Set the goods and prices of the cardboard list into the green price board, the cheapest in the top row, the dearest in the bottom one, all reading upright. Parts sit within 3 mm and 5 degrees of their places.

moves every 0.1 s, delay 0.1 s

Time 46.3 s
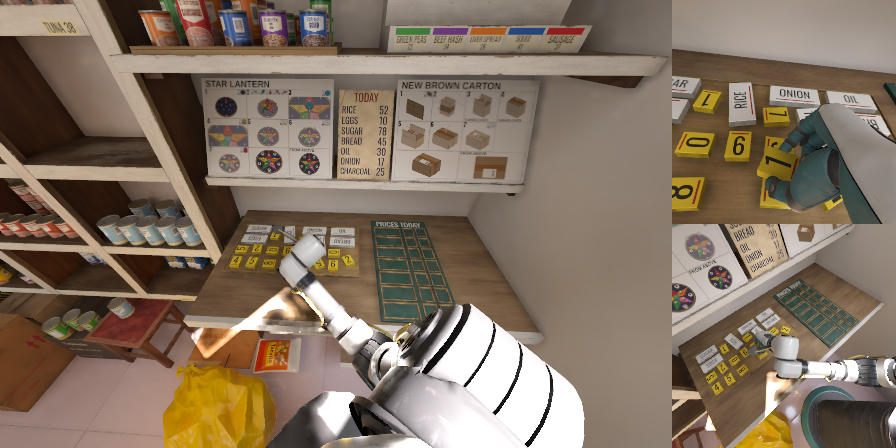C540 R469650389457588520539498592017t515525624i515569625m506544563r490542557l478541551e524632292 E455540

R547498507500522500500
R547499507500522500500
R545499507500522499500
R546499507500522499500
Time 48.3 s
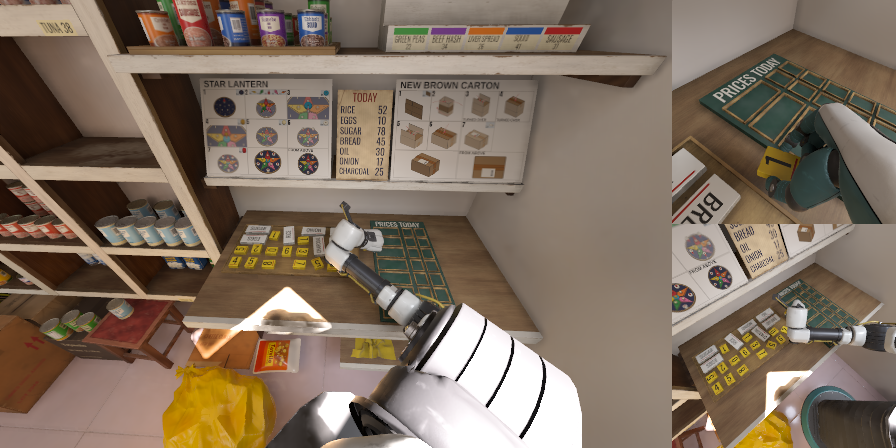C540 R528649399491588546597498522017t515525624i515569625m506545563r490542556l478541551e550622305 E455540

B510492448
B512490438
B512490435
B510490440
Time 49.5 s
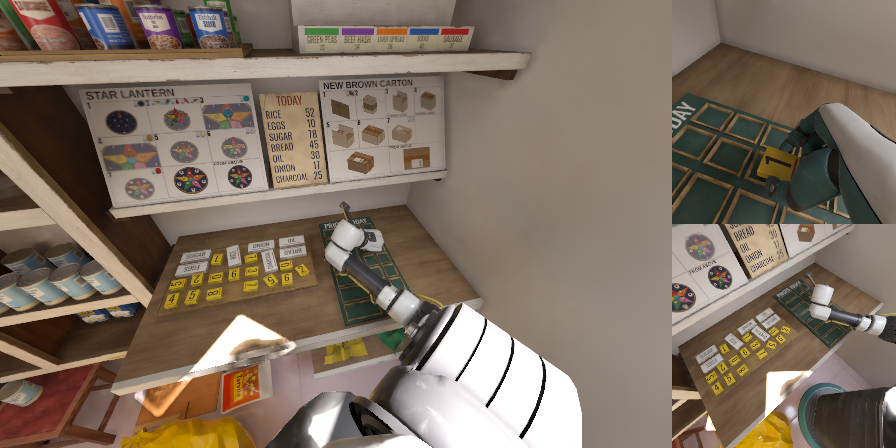C540 R528649399491588546597498522017t515525624i515569625m506545563r490542556l478541551e551622305 E455540

R497502511
R495505524
R491506539
R490505548
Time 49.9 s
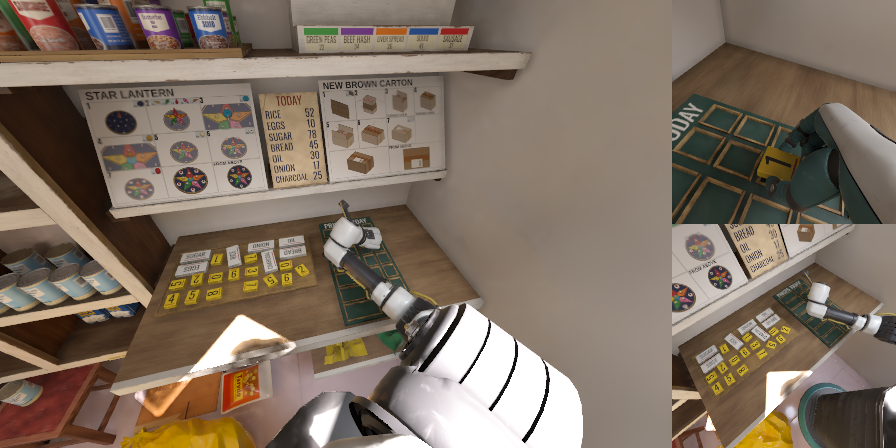C540 R527651405491589546597498522017t515525624i515569625m506545563r490542556l478541551e547622307 E455540

R489503553501500500500
R490501552
R491499544
R493499534
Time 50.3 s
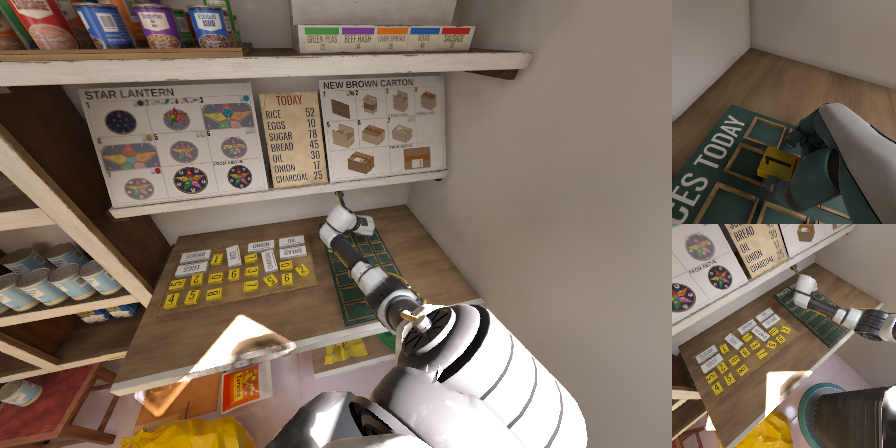C540 R523653425491589546598498522017t515525624i515569625m506545563r490542556l478541551e530616318 E455540

R496502519
R499505506
R500507499
R500506498
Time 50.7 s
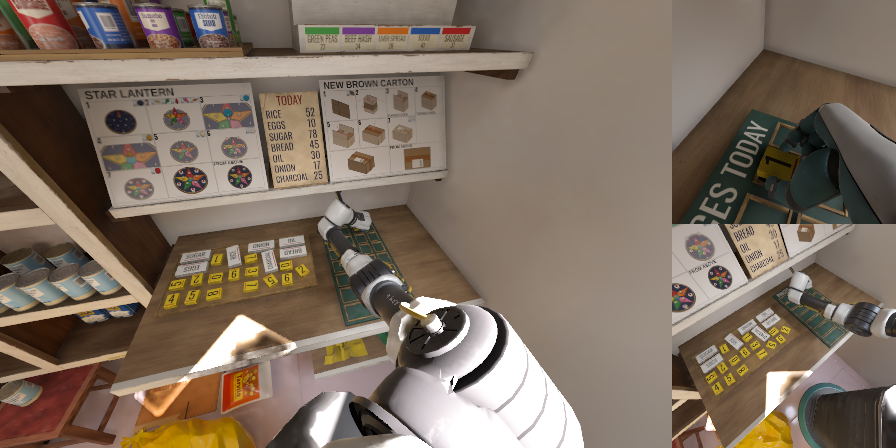C540 R522655432491588546597498522017t515525624i515569625m506545563r490542556l478541551e521609325 E455540

R500505498
R500504499
hold
hold
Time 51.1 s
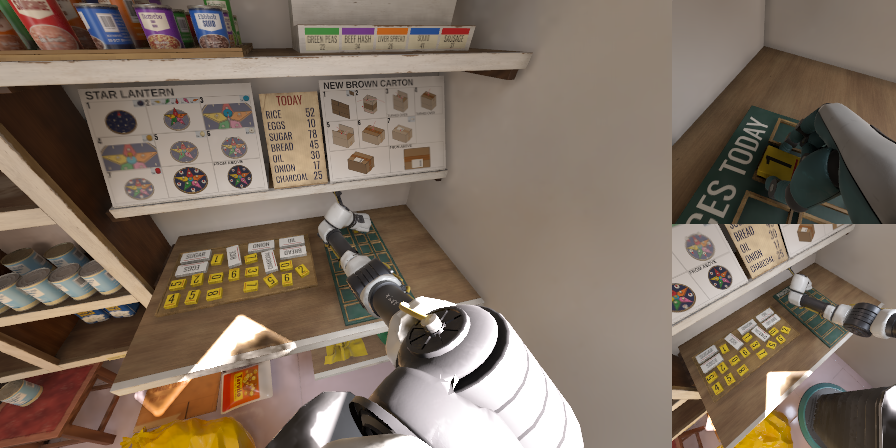C540 R522657432491588546598498522017t515525624i515569625m506545563r490542556l478541551e520609325 E455540

hold
Rt500505499i501494499
Rt499500500i499500500
Rt500498500i500502500
Rt500496500i500504500
hold
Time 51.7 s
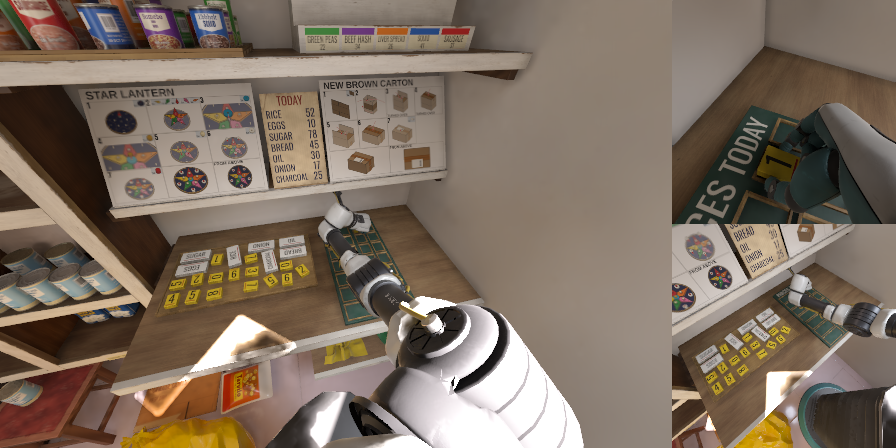C540 R522657432491588546597498522020t515523624i514571626m506545563r490542556l478541551e520609325 E455540

hold
Ri500502500
hold
R500496498i500502500
R500492498
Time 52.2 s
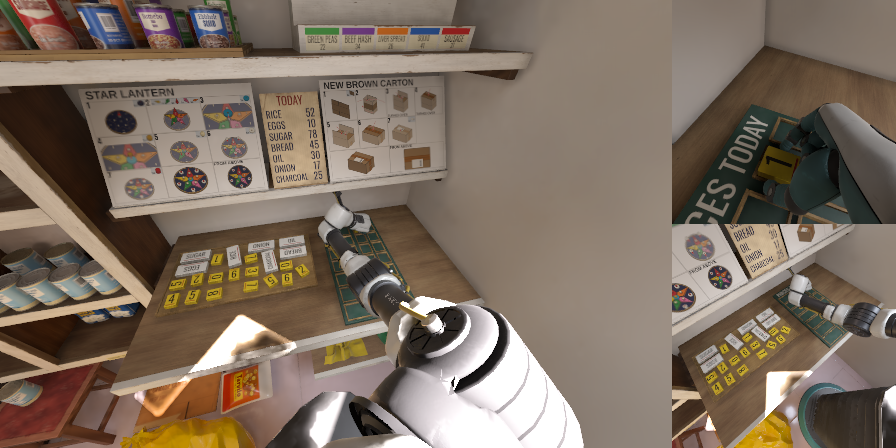C540 R522658432491588546597498522024t515520624i515573625m506545563r490542556l478541551e519609325 E455540

R500488498
R501485498m500499504r500499502l500499502
R503486490i500499500m500498507r500499506l500498505
R506489475m500498507l500499504
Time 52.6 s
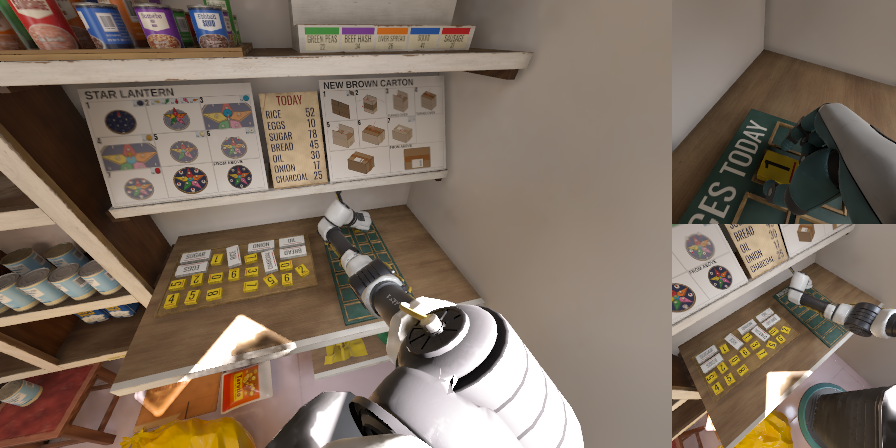C540 R522654432491588546598498522024t515520624i515575625m506544565r490541558l478540552e521610325 E455540

R509492460m500500506
R511493450m500501504r500500502l501500502
R511492446500499500500m500500502r500500502
R509493446500498500500m500500502r500500502
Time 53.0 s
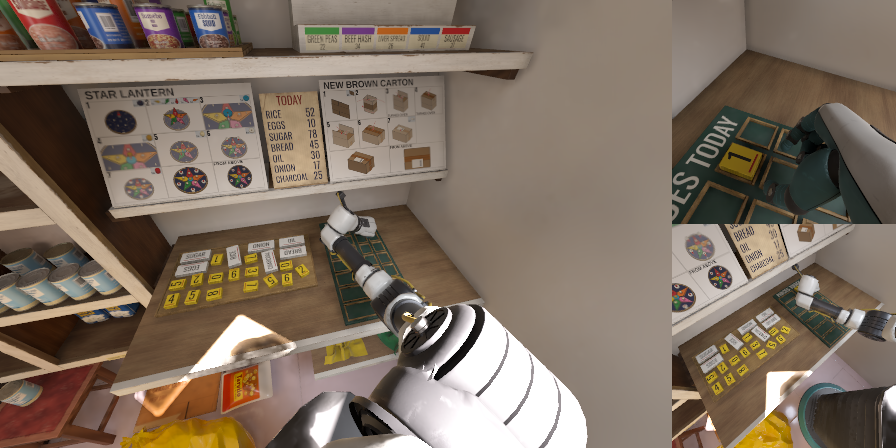C540 R525651417491588546597498522023t515520624i515574625m506543573r490541563l478540557e534618316 E455540

R500493455500494500500r500500502l500500502
R486494470500488500500r500500502
R474494483499482500500
R468495490499480500500r500499501l501500501
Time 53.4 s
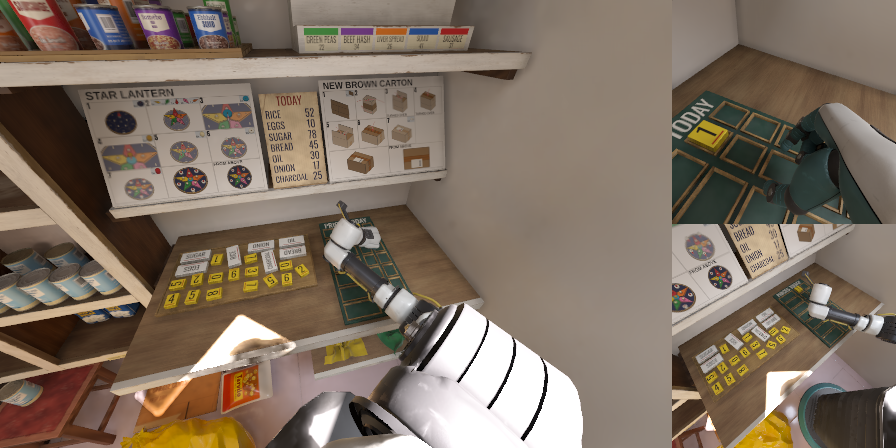C540 R523649403486588546595498532023t515520624i515574625m506543574r490541565l478539559e548622306 E455540

R467495491500479500500
R467495490500479500500
R468495489500479500500
R469496490500479500500
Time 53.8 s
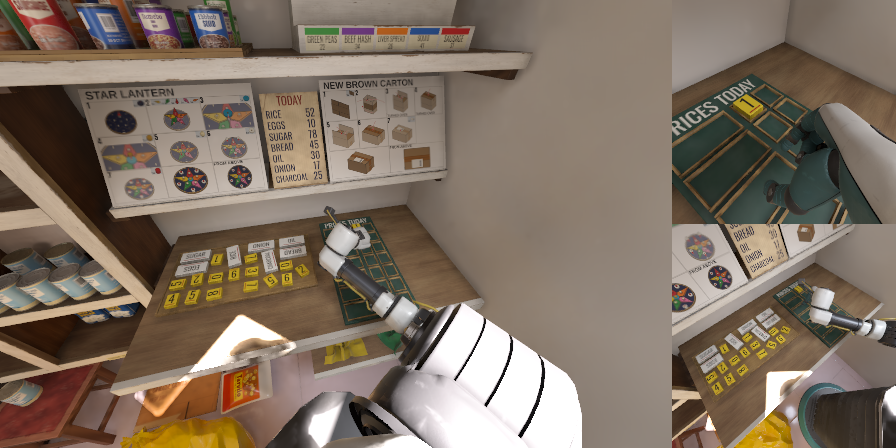C540 R511648399475588540582498557023t515520624i515574625m506543574r490540566l479539559e549625302 E455540

R468497490500479500500
R468497490500479500500
R467497490500479501500
R467498491500479501500
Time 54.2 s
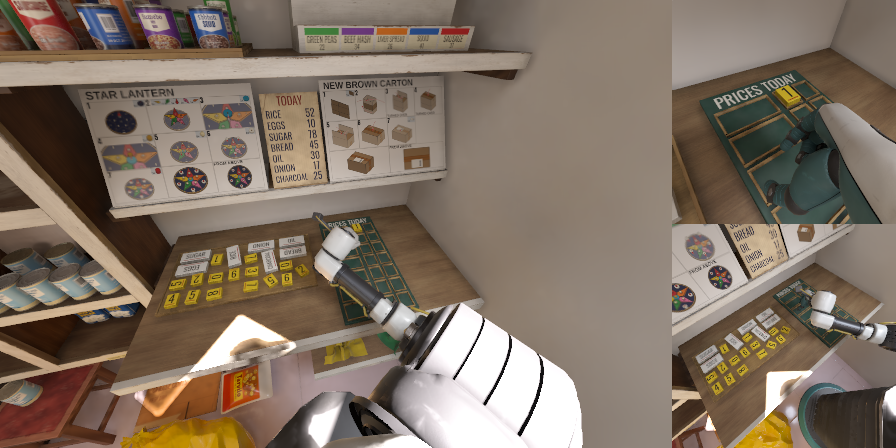C540 R499647395466589531563498577023t515520624i515574625m506543574r490540566l479539559e548626299 E455540

R468498491500479500500
R468498491501479500500
R468499490500480500500
R467500490500480501500
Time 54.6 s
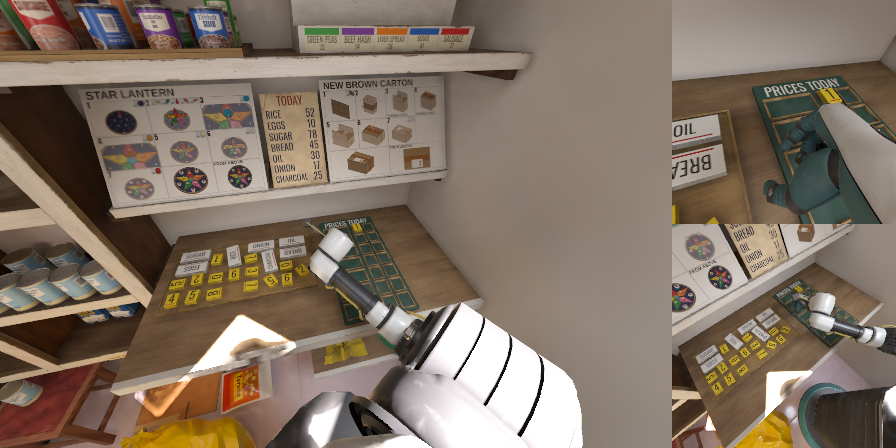C540 R486647391458588521540497592023t515520624i515574625m506543574r490540566l479539559e545628297 E455540

R467500491500479500500
R467501491500479500500
R467501491500479500500
R467501490500479501500
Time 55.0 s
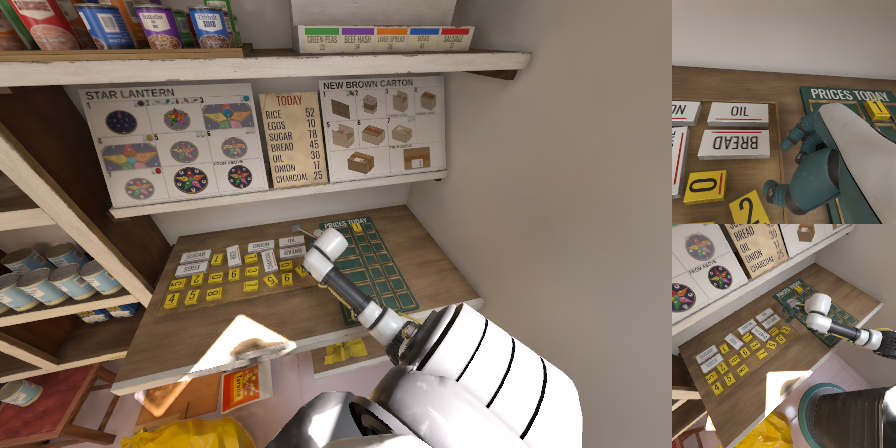C540 R474648388454589508514498599023t515520624i515574625m506543574r490540566l479539559e541629297 E455540

R467502490500479501500
R468502491500480500500
R469502491500481500500
R473501492500483500500
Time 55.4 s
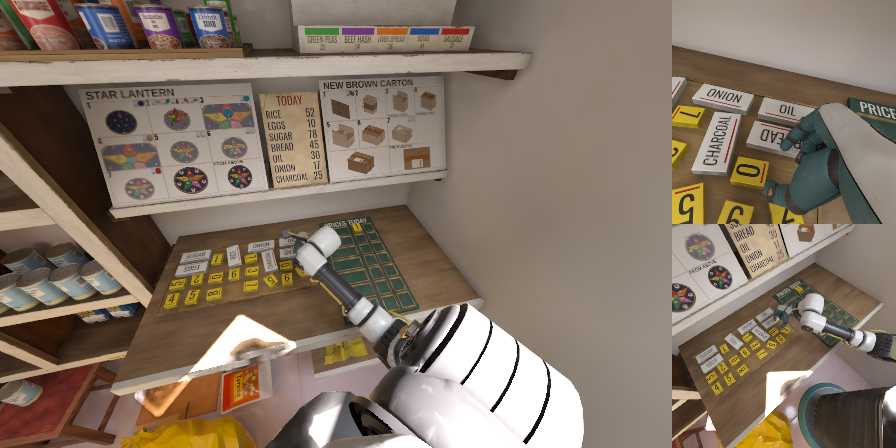C540 R461649384454588496487498599023t515520624i515574625m506543574r490540566l479539559e534630298 E455540

R481500494500488500500
R490500496500494500500
hold
hold
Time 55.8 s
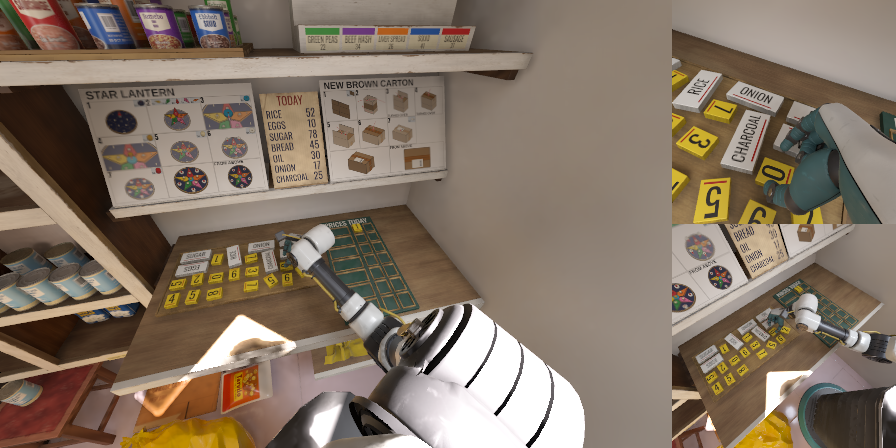C540 R455650382455588489473498596023t515520624i515574625m506543574r490540566l479539559e529629300 E455540

R501498499
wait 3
R500498499
hold
hold
R499504499t499498500i500501500
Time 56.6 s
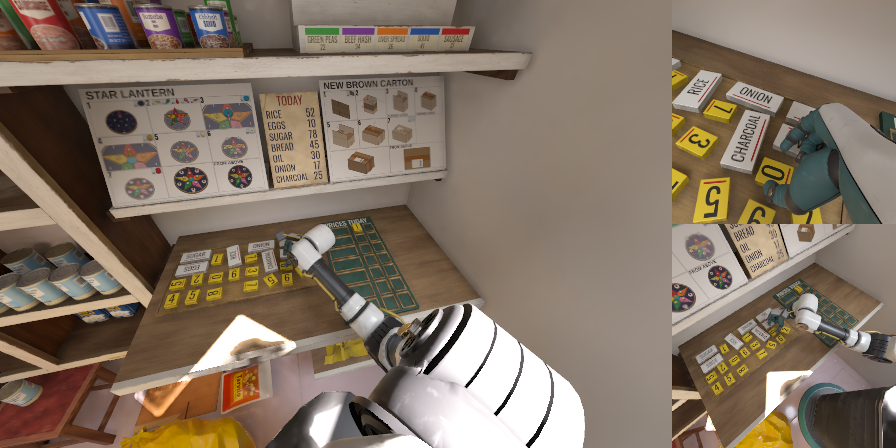C540 R455650382454588489473498596023t515520624i515574625m506543574r490540566l479539559e529629300 E455540

R498510499
R498513499t500498500
R499512499
R500510499501500500500
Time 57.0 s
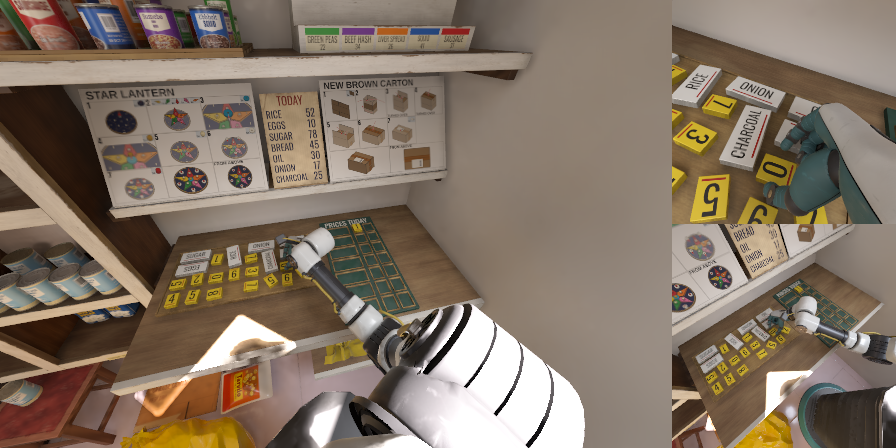C540 R455654382454588489473498596026t515519624i515575625m506543574r490540566l479539559e529630299 E455540

R500509499
R499507499
R499505499
hold
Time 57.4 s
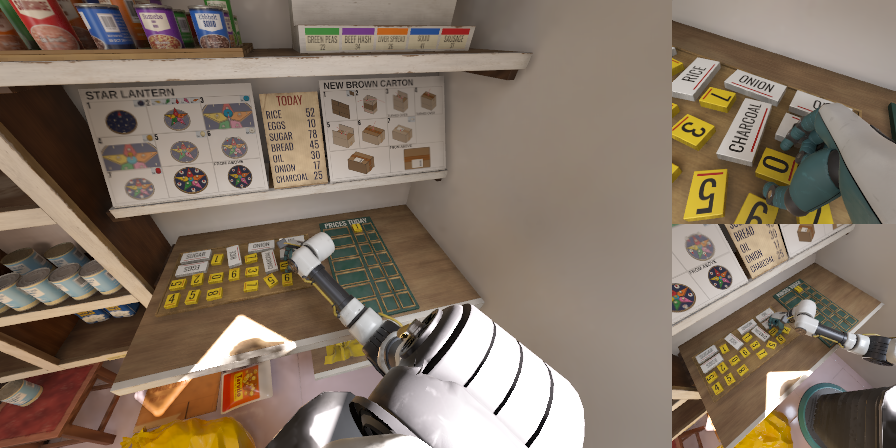C540 R455658382455588490473497596026t515518624i515575625m506543574r490540566l479539559e528630298 E455540

R500500499
hold
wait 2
Rt500505500i500495500
hold
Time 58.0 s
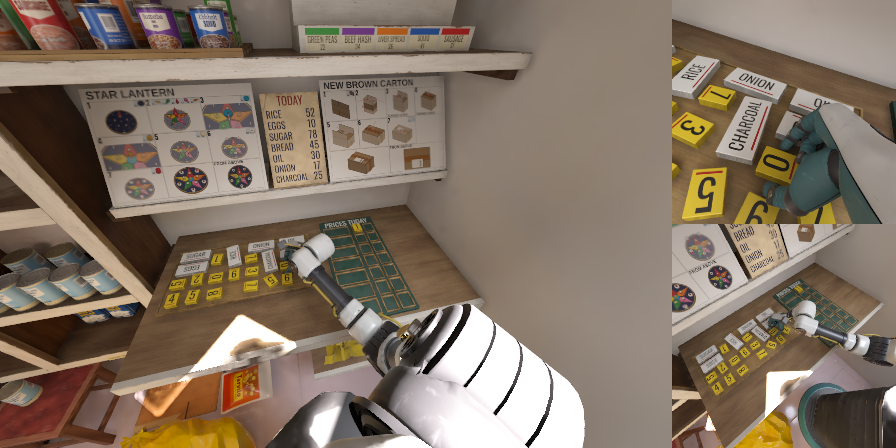C540 R455659382454588490473497596026t515518624i515575625m506543574r490540566l479539559e528630297 E455540

Rt500505500i500495500
Rt500504500i500495500
Rt500504500
Rt500502499i501496499
Rt500506499i501492498m500500498r500501498l500500498
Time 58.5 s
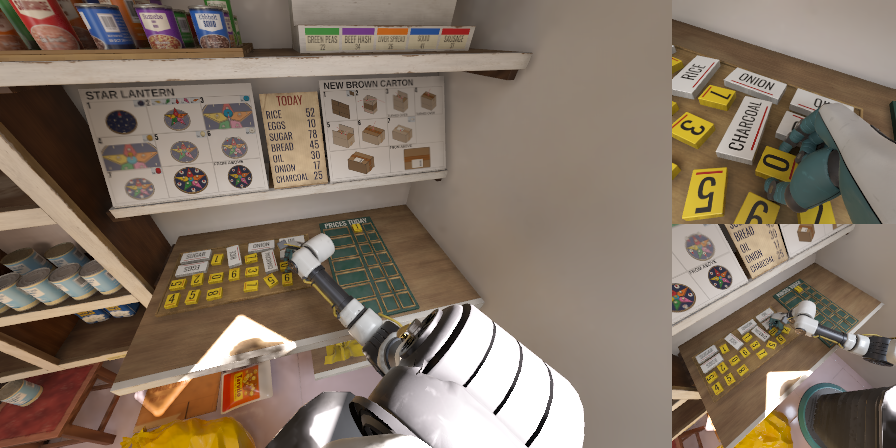C540 R455659382454588490473497596018t515523624i515570626m506543574r490540566l479539559e528630297 E455540

Rt501511498i502488497m500500497r500500497
R499496498i501490498m500500497r500500497l501500497
R499491498t501512497i501489497m500500497r500500497
R500486499m500500497r500500497l501500498
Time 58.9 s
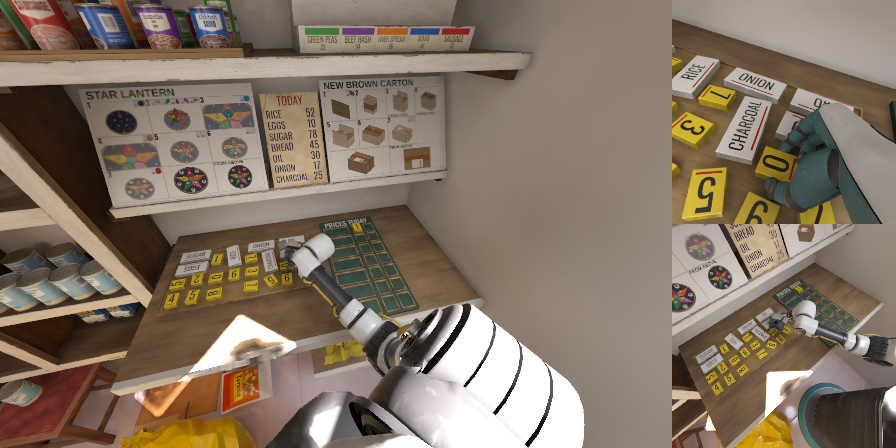C540 R455659382455588490473497596017t515524624i516568625m507543571r490540564l479539557e528630297 E455540

R500482500m500500497r500500497l500500498
R506482500500503500500
R515484502500508500500m500500497r500501497l500500498
R527488504500514500500
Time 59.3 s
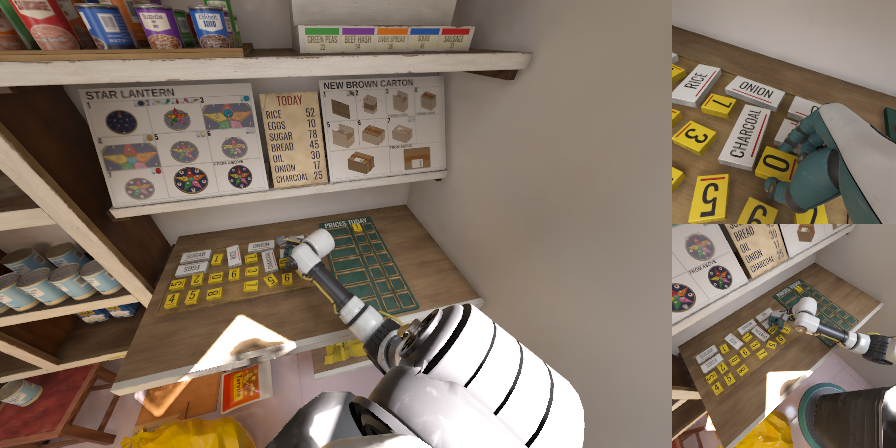C540 R455653382454588490474497596017t515524624i515568625m507543568r490540560l479540555e529630298 E455540

R535490506500518500500m500500497r500501497l500501498
R539493506500521500500
R540496507500522500500
R540498507500522500500m500501498r500501499l500501499
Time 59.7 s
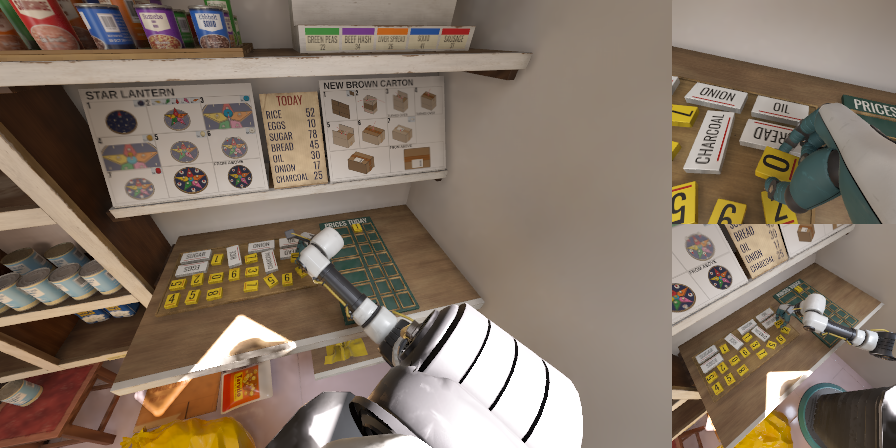C540 R467650385453588500495497600017t515524624i515568625m507543564r490541557l479540552e538629298 E455540

R539499507500522500500
R539499507500522500500
R539499507500522500500m500501500r499501499
R539499507500521500500
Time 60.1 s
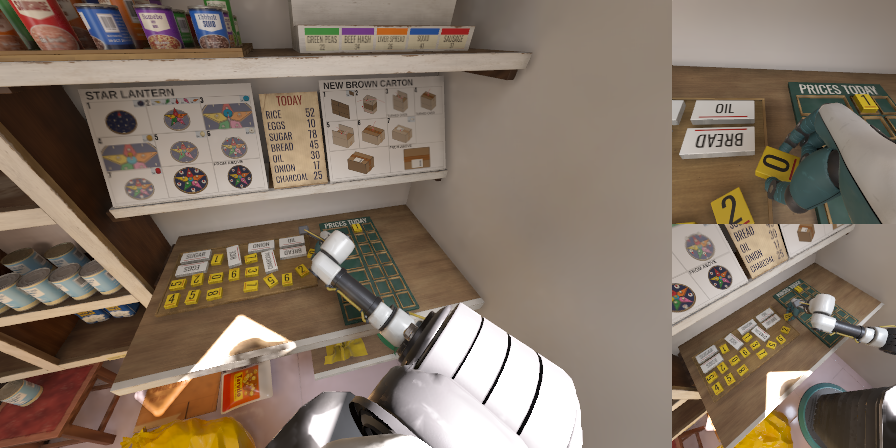C540 R482649388455588514524498597017t515524624i515568625m507544563r490542556l478541551e548628296 E455540

R539499507500521500500
R539498507500521499500
R539498508500522499500
R538499508500522499500
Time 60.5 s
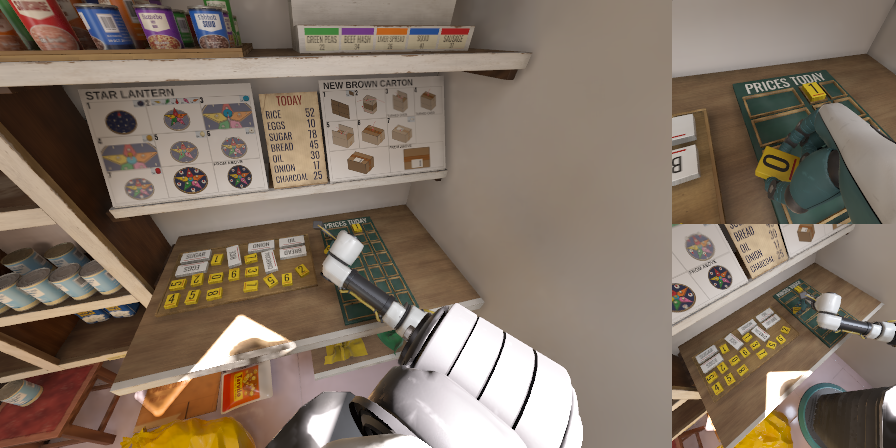C540 R498649392460588525550498587018t515524624i515568625m507545563r490542556l478541551e556624297 E455540

R538499508500522500500
R538499507500522500500
R538499508500522500500
R538499508500521499500
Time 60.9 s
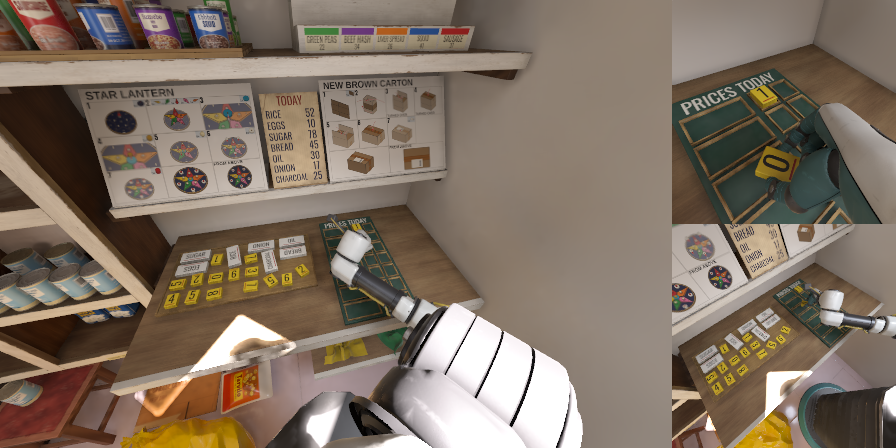C540 R513650395469588536573498568018t515524624i515568625m507545563r490542556l478541551e562620300 E455540

R538498508500521499500
R538498508500522500500
R538498508500522500500
R535498508500520500500
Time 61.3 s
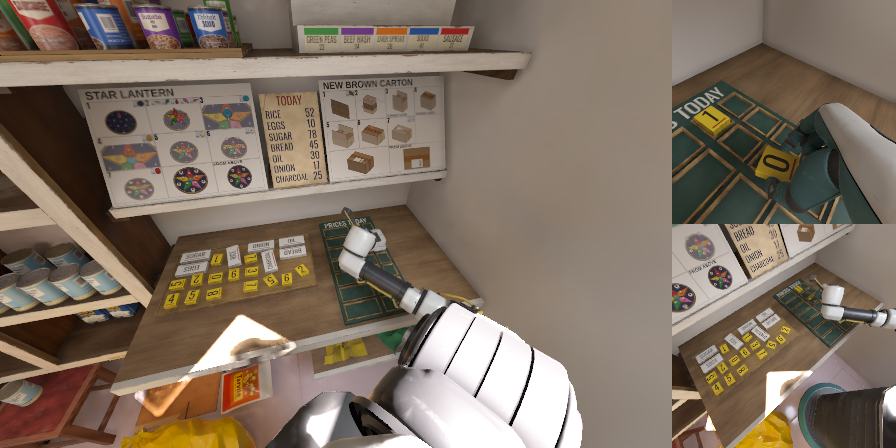C540 R528650399480588543589498545018t515524624i515568625m507545563r490542556l478541551e565616303 E455540

R530498507500517499500
R520498504500512499500
R509499501
R502499500500502500500
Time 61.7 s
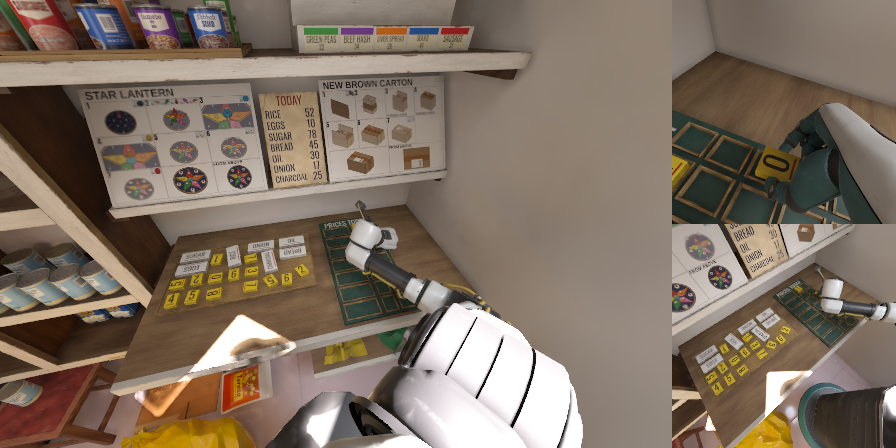C540 R541649402491588547597498524018t515524624i515568625m507545563r490542556l478541551e566613307 E455540

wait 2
R499498499
hold
R497500506
R495503517
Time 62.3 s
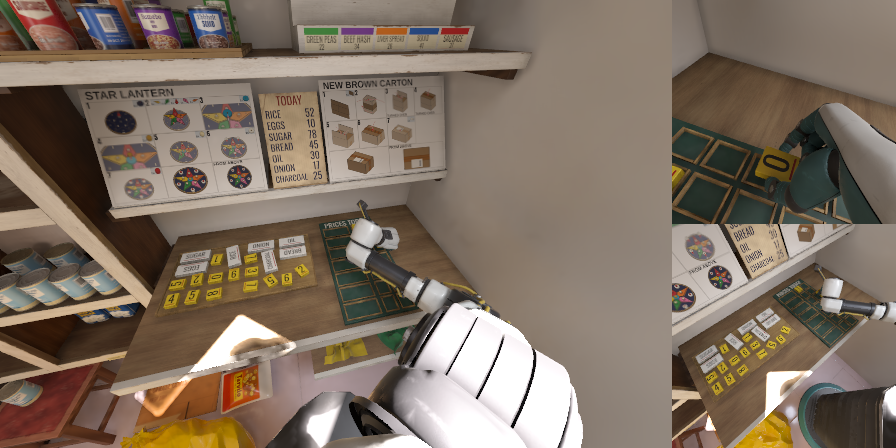C540 R542650402491588547598498522018t515524624i515568625m507545563r490542556l478541551e566613307 E455540

R492505532499500500500
R490505543
R488504550
R487502551
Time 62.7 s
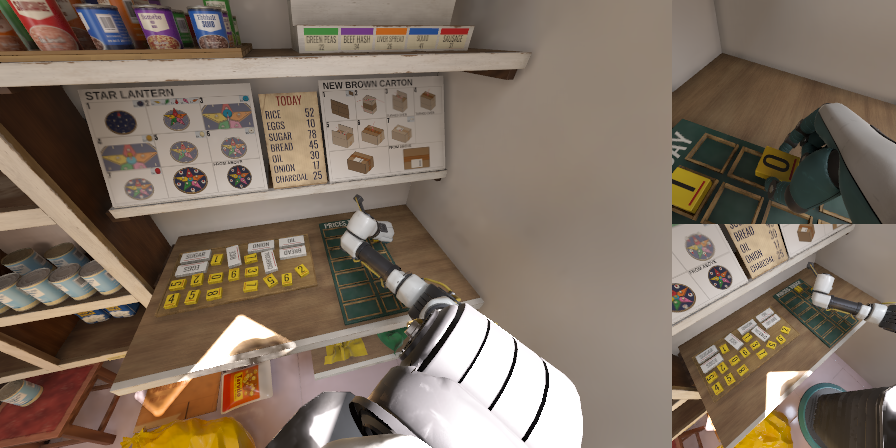C540 R539652415491589546598498522018t515524624i515568625m507545563r490542556l478541551e554616312 E455540

R488500548
R490499540
R493500527
R497503513
